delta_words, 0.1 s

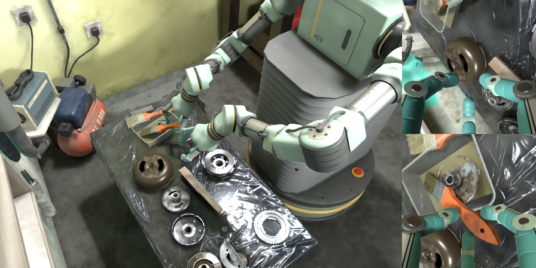R -124 954 819, -39 92 -2, 90 38 -23, 35, tips 0 -23 146, 24 12 147, -23 12 147. L -70 884 644, -60 79 14, 79 55 28, 34, tips 0 25 147, 21 -12 147, -22 -13 146. Camera 1454, -2 78 63, 100 3 0

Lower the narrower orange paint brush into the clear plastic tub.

R right 1 up 7 away 1 open 1t500498500i499500500m500500500 L right 0t500500500i500500500m500500500
